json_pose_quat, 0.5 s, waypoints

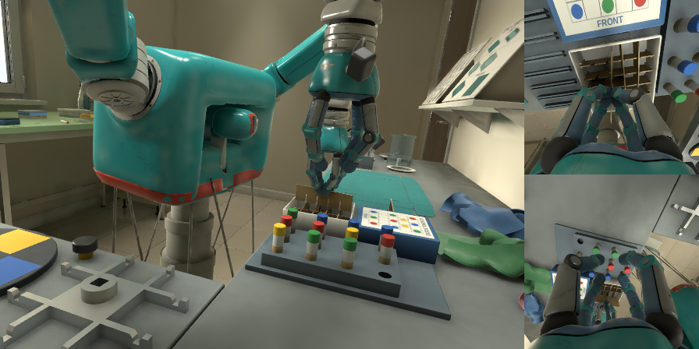R 415 -248 186, 0 0 -100, -92 39 0, 31, tips 0 -22 123, 22 0 123, 0 22 123, -22 0 123. L 353 -26 90, 1 -1 -100, 69 -73 1, 1, tips 0 7 123, 7 0 123, 0 -8 122, -6 0 123. Base. Camera 508 -655 250, -42 88 -22, 89 44 8
{"right": {"position": [0.415, -0.248, 0.186], "rotation": [0.001, -0.551, 0.835, 0.001], "gripper": 0.031, "thumb": [0.000, -0.022, 0.123], "index": [0.022, 0.000, 0.123], "middle": [0.000, 0.022, 0.123], "ring": [-0.022, 0.000, 0.123]}, "left": {"position": [0.353, -0.026, 0.090], "rotation": [0.006, 0.929, 0.371, 0.001], "gripper": 0.001, "thumb": [0.000, 0.007, 0.123], "index": [0.007, 0.000, 0.123], "middle": [0.000, -0.008, 0.122], "ring": [-0.006, 0.000, 0.123]}, "base": [0.000, 0.000, 0.000]}

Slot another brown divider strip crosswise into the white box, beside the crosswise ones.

{"right": {"position": [0.416, -0.248, 0.186]}, "left": {"position": [0.353, -0.026, 0.081], "rotation": [0.004, 0.896, 0.444, 0.001], "gripper": 0.000, "thumb": [0.000, -0.007, 0.115], "index": [-0.011, 0.002, 0.111], "middle": [0.000, 0.009, 0.111], "ring": [0.013, 0.002, 0.110]}}
